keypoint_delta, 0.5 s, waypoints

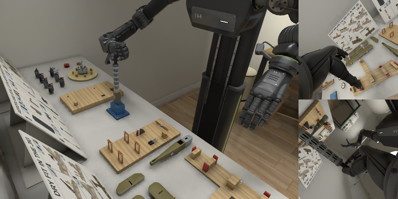R -114 325 784, -17 -6 -98, 98 -5 -16, 4, tips 13 26 104, 13 48 105, 5 38 55, -9 35 49, -18 35 44. L 272 307 426, 0 100 0, 73 0 68, 81, tips 13 10 103, 18 -89 104, 3 -90 105, -11 -90 102, -24 -88 86. Base. Camera 1384, 2 54 84, 100 -4 0

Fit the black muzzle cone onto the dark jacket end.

R500504500504500498495501500t500502499i500498500m500500500r500500500l501499500 L500500500500500500500500500
